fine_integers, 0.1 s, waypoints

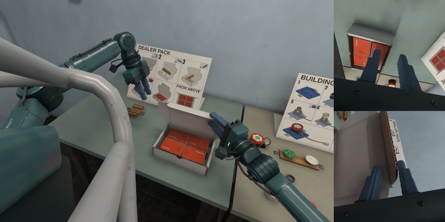R 558 -83 985, 66 76 1, 0 0 100, 28. L 600 194 984, 1 -36 -93, 100 3 0, 30. Base. Camera 75 -97 1387, 72 27 -63, 38 -92 4
55839,-8333,98504,6722,17998,18104,2818,60022,19439,98353,19859,20506,-3725,3007,0,0,0

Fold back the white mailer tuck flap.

56414,-8412,99267,9181,19438,17956,2805,60053,19362,98360,19857,20504,-3728,3007,4,18,2
